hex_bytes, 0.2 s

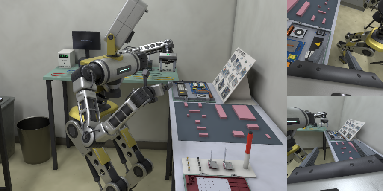R 73 407 1309, 38 8 92, 87 -36 -32, 110. L 164 475 1912, -4 65 -76, -100 0 5, 70. Base. Camera 1415, 1 32 95, 100 -2 0

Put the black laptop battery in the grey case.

8008008008008008000008288607E18077FD8015C6800800800
